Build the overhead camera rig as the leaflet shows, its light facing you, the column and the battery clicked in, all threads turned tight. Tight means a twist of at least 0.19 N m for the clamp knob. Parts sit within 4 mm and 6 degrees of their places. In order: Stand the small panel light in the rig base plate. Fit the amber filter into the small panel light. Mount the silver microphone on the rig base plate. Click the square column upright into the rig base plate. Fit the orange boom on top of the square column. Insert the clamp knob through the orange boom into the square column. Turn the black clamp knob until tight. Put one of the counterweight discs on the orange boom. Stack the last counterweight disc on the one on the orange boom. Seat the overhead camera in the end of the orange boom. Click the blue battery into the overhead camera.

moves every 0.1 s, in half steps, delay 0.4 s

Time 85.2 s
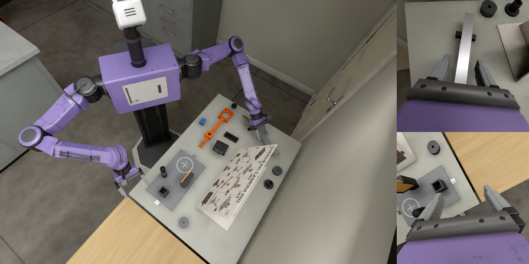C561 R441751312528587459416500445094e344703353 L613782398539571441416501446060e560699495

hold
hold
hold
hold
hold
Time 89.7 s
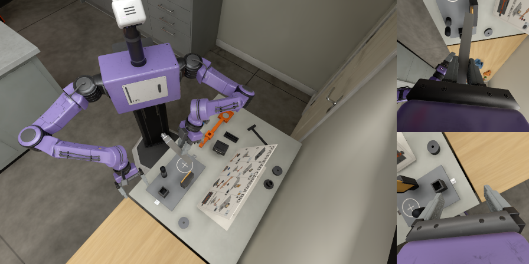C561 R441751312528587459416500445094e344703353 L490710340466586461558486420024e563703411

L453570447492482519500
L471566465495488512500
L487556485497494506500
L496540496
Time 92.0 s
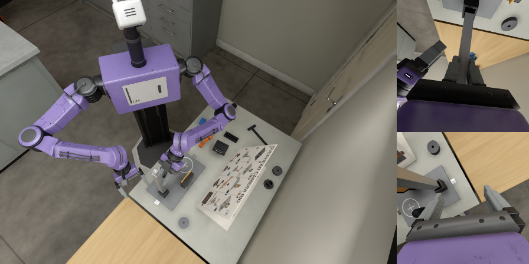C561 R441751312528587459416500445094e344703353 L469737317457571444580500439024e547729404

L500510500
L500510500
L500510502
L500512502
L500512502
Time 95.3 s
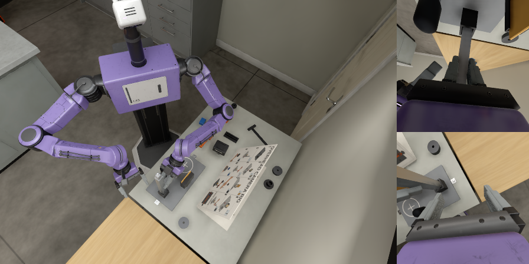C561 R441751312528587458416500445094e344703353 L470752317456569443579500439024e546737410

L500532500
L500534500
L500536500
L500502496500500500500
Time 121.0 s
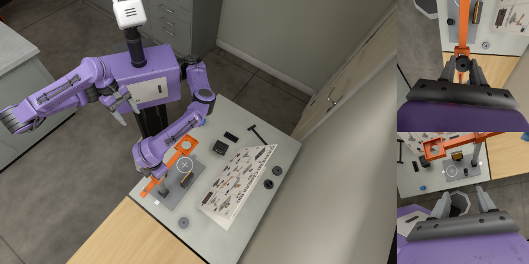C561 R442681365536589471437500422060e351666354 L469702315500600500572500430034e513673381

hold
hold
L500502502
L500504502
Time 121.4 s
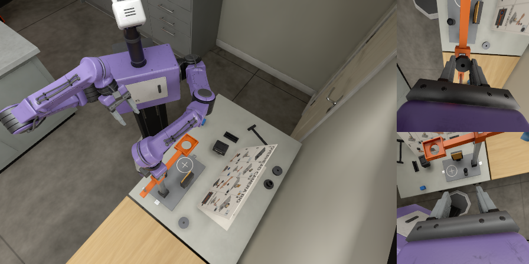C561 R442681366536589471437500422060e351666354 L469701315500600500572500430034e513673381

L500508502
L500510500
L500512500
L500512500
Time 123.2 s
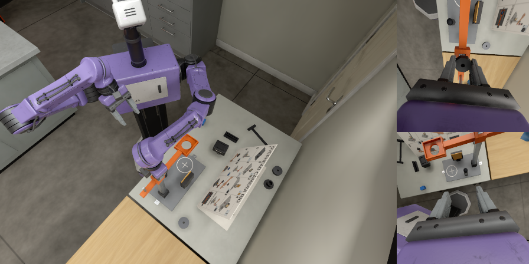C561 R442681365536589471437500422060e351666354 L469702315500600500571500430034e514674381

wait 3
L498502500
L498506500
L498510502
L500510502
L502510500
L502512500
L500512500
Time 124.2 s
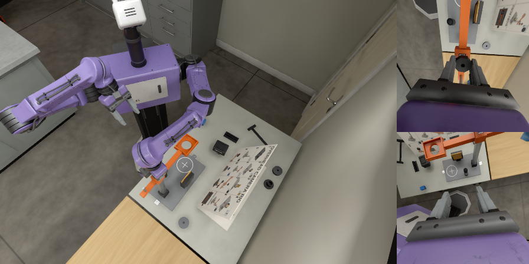C561 R442681366536589471437500422060e351666354 L469703315500600500572500430034e514674381

L500512500
L502510498
L500500500
hold
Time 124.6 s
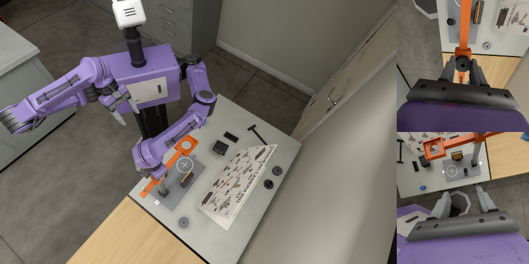C561 R442681366536589471437500422060e351666354 L469705316500600500572500430034e515676381

hold
hold
hold
L500500500500546500500
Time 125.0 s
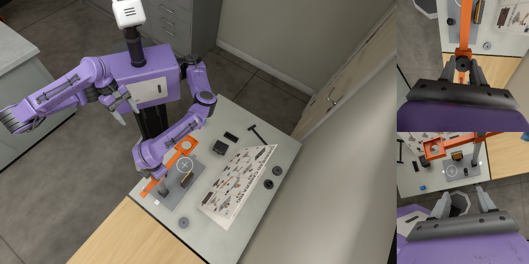C561 R442681366536589471437500422060e351666354 L468706316500600500572500430034e515676381

L500500500500592500500
L502500500500622500500
L500500500500626500500
L500500500500628500500
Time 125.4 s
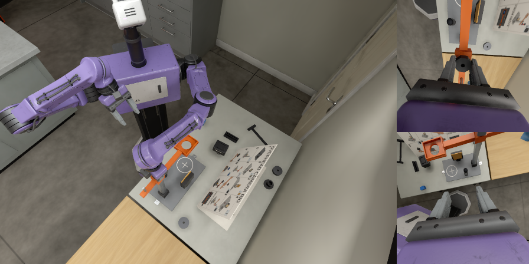C561 R442681366536589471437500422060e351666354 L468706316500600500572500430034e515676381

L500500500500628500500
L502500500500628500500
L500500500500628500500
L500500500500628500500
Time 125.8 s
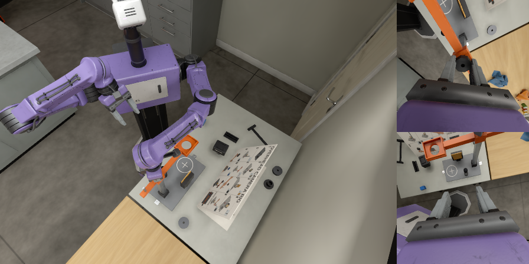C561 R442681366536589471437500422060e351666354 L468706316500600500513500401034e515674381

L500500500500628500500
L502500500502628500500
L500500500502628500500
L500500500502628500500
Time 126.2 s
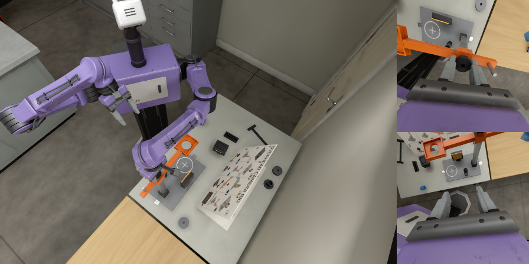C561 R442681366536589471437500422060e351666354 L469706316500600500444500417034e515671382

L500500500502628500500
L502500500502628500500
L502500500502628500500
L502500500502628500500
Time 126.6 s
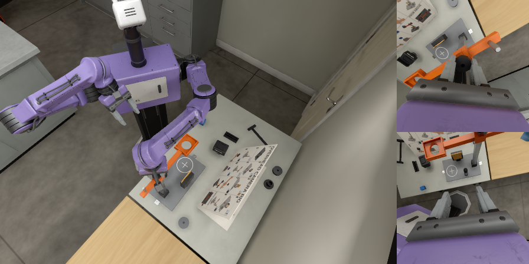C561 R442681366536589471437500422060e351666354 L468706315500600500400500495034e515669383

L500500500502628500500
L500500500502628500500
L502500500502628500500
L502500500502628500500
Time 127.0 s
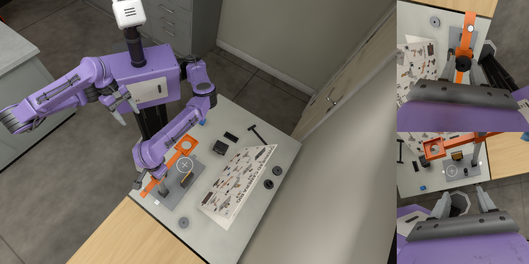C561 R442681366536589471437500422060e351666354 L468706315500600500429500570034e515667384

L500500500502628500500
L500500500500630500500
L502500500500622500500
L502500500500582500500
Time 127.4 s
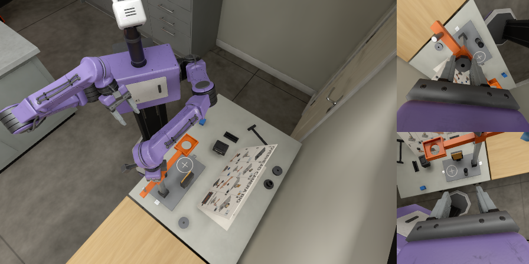C561 R442681366536589471437500422060e351666354 L468706315500600500493500600034e514665384

L500500500500540498513
hold
L500500500500502500500
hold
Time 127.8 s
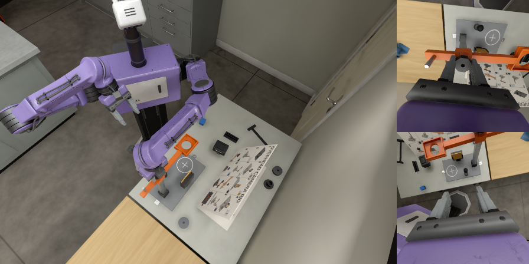C561 R442681366536589471437500422060e351666354 L468706316500600500575500566034e514664385

L500500502500492500500
L500500502500452500500
L500500500500410500500e502510496
L500500500500380500500
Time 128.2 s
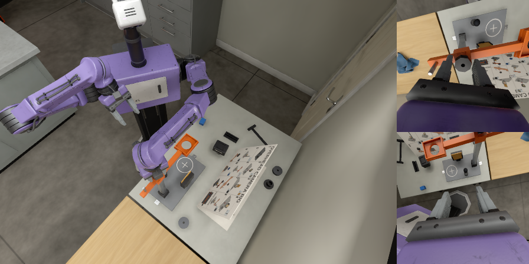C561 R442681366536589471437500422060e351666354 L469706315500600500586500551047e514664385

L502500500500372500500
L502500500500370500500
L500500500500370500500
L500500500500370500500
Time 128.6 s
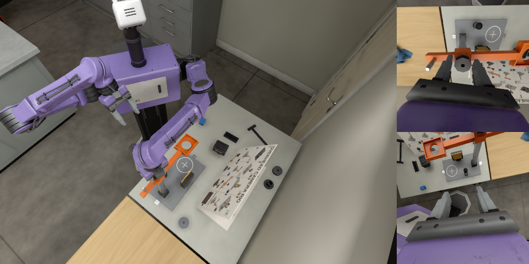C561 R442681366536589471437500422060e351666354 L468706316500600500569500572047e514664385

L498500500500370500500
L500500500500370498500
L500500500500370498500
L500498502500370500500
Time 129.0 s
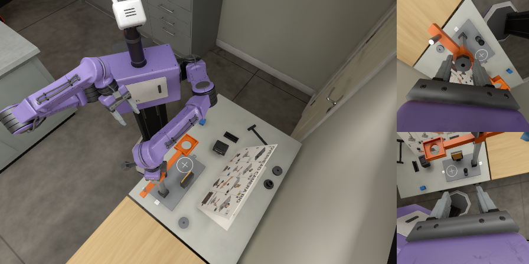C561 R442681366536589471437500422060e351666354 L469706315500600500493500600047e515666384

L500500502500370500500e507516495
L502500500500370500500
L500500500500372500500
L500500500500372498500
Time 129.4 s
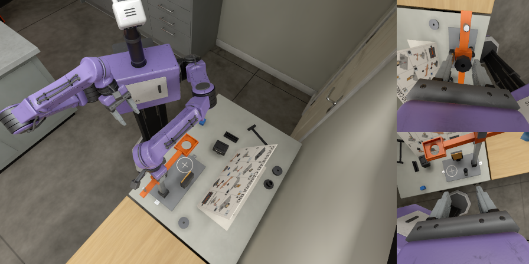C561 R442681366536589471437500422060e351666354 L469706315500600501421500561047e514667384

L500500500500370498500
L500500500500370498500
L500500500500370500500
L500500502500370500500
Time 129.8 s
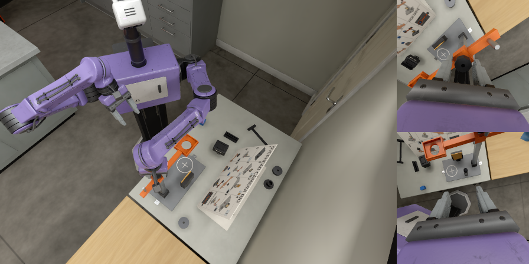C561 R442681366536589471437500422060e351666354 L469706316500600500402500482047e515669383

L500500502500370500500
L500500500500370498500
L500500500500370500500
L500500500500372500500
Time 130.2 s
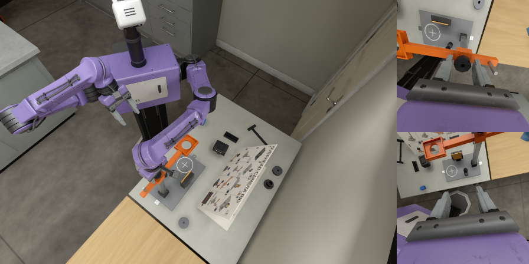C561 R442681366536589471437500422060e351666354 L468706315500600500447500415047e515671382

L500500500500372500500
L502500500500370498500
L502500500500378498500
L500500500500416500500
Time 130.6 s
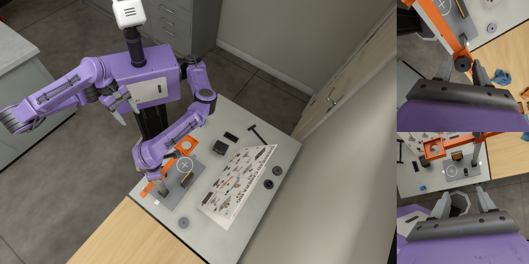C561 R442681366536589471437500422060e351666354 L468706316500600500528500404047e515674381

hold
hold
L500500502500500500477
hold
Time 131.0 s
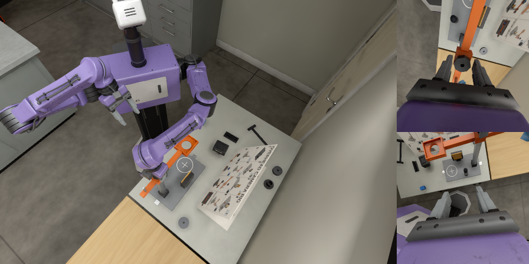C561 R442681366536589471437500422060e351666354 L469706315500600500589500455047e515676381

hold
hold
hold
hold
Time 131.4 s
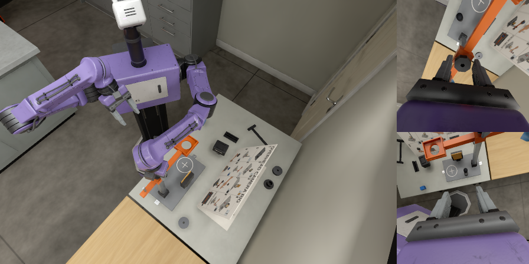C561 R442681366536589471437500422060e351666354 L469706315500600500596500471042e515677380

L500500500500546500500
L500500500500592500500
L500500500500624500500e500490502
L500500500500628500500
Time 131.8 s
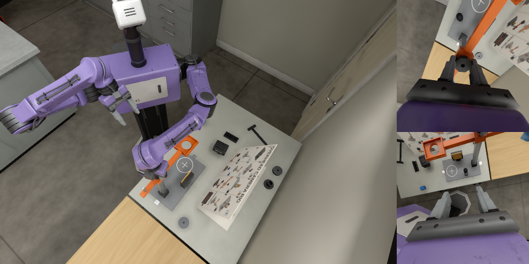C561 R442681366536589471437500422060e351666354 L468706316500600500596500471035e515677380

L500500500500630500500
L500500500500630500500
L500500500500630500500
L500500500500630500500
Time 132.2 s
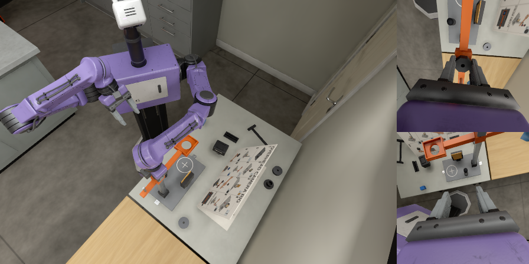C561 R442681366536589471437500422060e351666354 L468706316500600500565500424034e515676381

L500500500500630500500
L500500500500630500500
L500500500502628500500
L500500500502628500500
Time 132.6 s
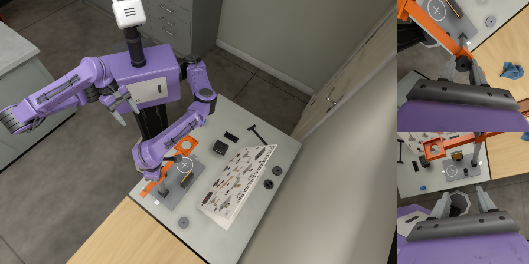C561 R442681366536589471437500422060e351666354 L469706316500600500487500401034e515673382

L500500500502630500500
L500500500500630500500
L500500500500630500500
L502500500500630500500
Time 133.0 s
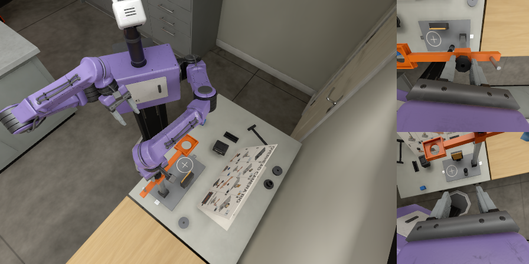C561 R442681366536589471437500422060e351666354 L468706315500600500418500443034e515670382

L502500500502630500500
L500500500502630500500
L500500500502630500500
L502500500502630500500
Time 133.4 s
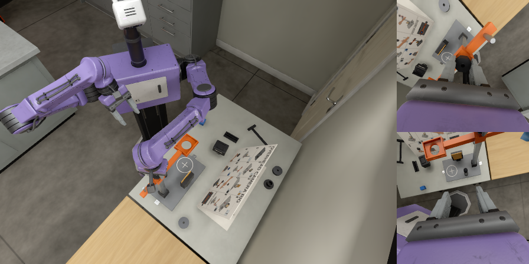C561 R442681366536589471437500422060e351666354 L468706315500600500403500523034e515668383

L502500500502628500500
L502500500502628500500
L502500500502630500500
L502500500502630500500
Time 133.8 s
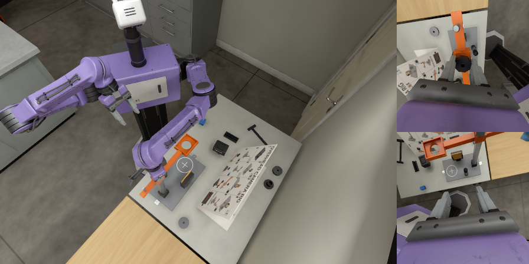C561 R442681366536589471437500422060e351666354 L468706315500600500443500582034e515666384

L502500500500630500500
L502500500500622500500
L502500500500584500500
L500500500500540498512
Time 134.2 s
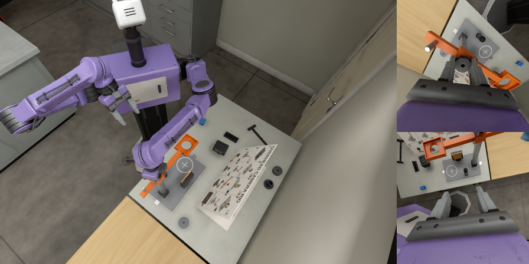C561 R442681366536589471437500422060e351666354 L468706316500600500522500597034e515665384

hold
hold
hold
hold
